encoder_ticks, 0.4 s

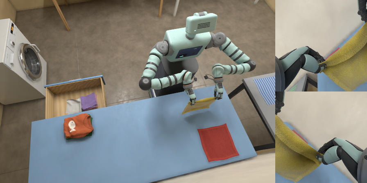R joints 82 57 -68 135 66 -112 132, 483 -93 1032, 38 7 -92, 93 0 38, 2, tips 14 36 102, 17 50 105, 4 51 104. L joints 71 52 -55 135 65 -117 124, 484 97 1031, 37 -7 -92, -93 0 -37, 3, tips 14 -34 103, 18 -49 106, 4 -50 105. Torso joints 237. Base. Camera 823 -578 2147, -42 10 -90, 22 97 0
2982,2692,1275,3583,2794,777,3547,2,14,36,102,17,50,105,4,51,104,2852,2642,1420,3579,2789,712,3462,3,14,-34,103,18,-49,106,4,-50,105,237,0,0,2048

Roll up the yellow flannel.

2977,2701,1277,3586,2787,789,3540,0,15,47,98,17,39,101,4,48,103,2857,2633,1417,3574,2792,704,3466,0,15,-47,98,17,-36,101,3,-44,103,237,-8,83,2049
